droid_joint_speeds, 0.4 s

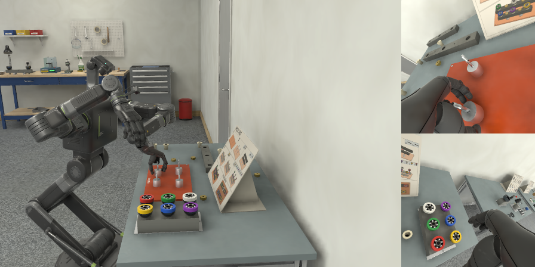R joints 132 71 -93 101 -104 97 -128, 473 -431 322, 0 0 -100, 88 -47 0, 96, tips 15 -12 123, 21 106 124, 4 106 125, -13 107 122, -28 104 102. L joints 95 -4 -100 97 73 -114 156, 397 -39 39, 0 0 -100, -56 -83 0, 48, tips 15 -15 124, 24 -79 125, 6 -79 125, -10 -40 60, -22 -40 54. Torso joints 226. Base. Camera 1093 -1653 706, -27 93 -26, 96 28 -1

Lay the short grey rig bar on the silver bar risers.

[0.00, 0.00, 0.00, 0.00, 0.00, 0.00, 0.00, 0.00, 0.000, 0.000, 0.000, 0.000, 0.000, 0.000, 0.000, 0.000, 0.000, 0.000, 0.000, 0.000, 0.000, 0.000, 0.000, 0.09, 0.00, 0.07, 0.01, 0.10, -0.07, -0.03, 0.50, 0.000, 0.000, 0.000, 0.000, 0.003, 0.002, 0.000, 0.000, 0.000, 0.000, 0.001, 0.006, -0.001, 0.002, 0.010, -0.001, 0.000, 0.000, 0.000]
